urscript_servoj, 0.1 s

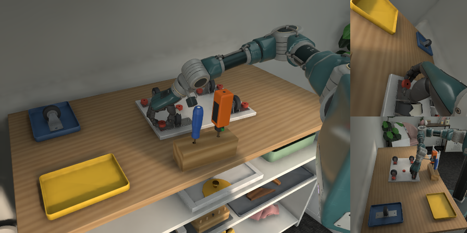R joints 95 68 -108 111 58 -47 28, 551 -261 42, 8 -20 -98, 91 42 -1, 22, tips 16 29 124, 25 66 125, 6 67 125, -10 43 56, -22 42 51. Torso joints 610. Base. Camera 232 443 557, 30 -79 -54, -93 -37 3
servoj([1.6497, 1.1934, -1.8856, 1.9425, 1.0150, -0.8235, 0.4888])
rq_move(198)
set_thumb([0.016, 0.029, 0.124])
set_index([0.025, 0.066, 0.125])
set_middle([0.006, 0.067, 0.125])
set_ring([-0.010, 0.043, 0.056])
set_little([-0.022, 0.042, 0.051])
set_torso([0.610])
set_base([0.000, 0.000, 0.0000])

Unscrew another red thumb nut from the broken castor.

servoj([1.6512, 1.1944, -1.8817, 1.9448, 1.0119, -0.8306, 0.4998])
rq_move(235)
set_thumb([0.013, 0.039, 0.121])
set_index([0.023, 0.059, 0.124])
set_middle([0.006, 0.061, 0.123])
set_ring([-0.010, 0.042, 0.056])
set_little([-0.021, 0.042, 0.051])
set_base([0.000, 0.000, -0.0001])
